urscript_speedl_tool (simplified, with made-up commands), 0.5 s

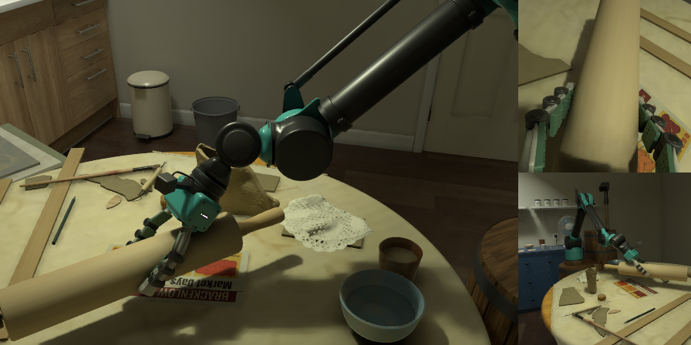R -188 535 625, -61 69 -39, -53 0 85, 75. Camera 1366, 0 49 87, 100 -1 0

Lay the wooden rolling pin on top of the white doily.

speedl(in_tool([-0.097, -0.013, -0.108, 0.06, 0.01, -0.04]), a=5)
rq_move(123)
